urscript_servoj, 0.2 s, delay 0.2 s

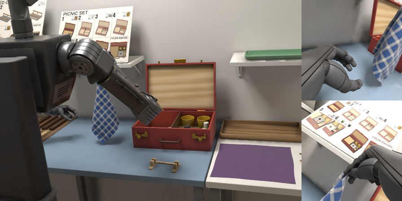R joints 30 30 -37 138 12 -70 47, 483 -37 1167, 48 39 -79, 79 20 58, 0, tips 10 44 103, 19 41 105, 4 30 101, -9 36 47, -18 35 43. L joints 6 41 -25 98 93 -40 -1, 457 133 931, -15 -78 -60, -97 24 -8, 28, tips 13 -20 104, 20 -61 105, 5 -60 105, -9 -34 55, -18 -33 50. Torso joints 840. Base. Camera -893 -763 1468, 90 32 -29, 31 -95 -8
servoj([0.5149, 0.5150, -0.6467, 2.4027, 0.2064, -1.2277, 0.8216]) # right
rq_move(255) # right
set_thumb([0.010, 0.044, 0.103]) # right
set_index([0.019, 0.041, 0.105]) # right
set_middle([0.004, 0.030, 0.101]) # right
set_ring([-0.009, 0.036, 0.047]) # right
set_little([-0.018, 0.035, 0.043]) # right
servoj([0.0993, 0.7172, -0.4337, 1.7191, 1.6204, -0.6927, -0.0154]) # left
rq_move(167) # left
set_thumb([0.013, -0.020, 0.104]) # left
set_index([0.020, -0.061, 0.105]) # left
set_middle([0.005, -0.060, 0.105]) # left
set_ring([-0.009, -0.034, 0.055]) # left
set_little([-0.018, -0.033, 0.050]) # left
set_torso([0.840])
set_base([0.000, 0.000, 0.0000])

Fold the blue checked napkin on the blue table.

servoj([0.5142, 0.5157, -0.6464, 2.4049, 0.2065, -1.2279, 0.8219]) # right
set_thumb([0.015, 0.062, 0.095]) # right
set_index([0.016, 0.029, 0.100]) # right
set_middle([0.003, 0.028, 0.100]) # right
set_ring([-0.009, 0.036, 0.046]) # right
set_little([-0.018, 0.034, 0.043]) # right
servoj([0.4456, 0.5139, -0.5436, 1.3224, 1.7349, -1.0140, -0.2131]) # left
rq_move(163) # left
set_thumb([0.012, -0.018, 0.104]) # left
set_index([0.020, -0.060, 0.105]) # left
set_middle([0.005, -0.061, 0.105]) # left
set_ring([-0.009, -0.034, 0.056]) # left
set_base([0.000, 0.000, 0.0002])
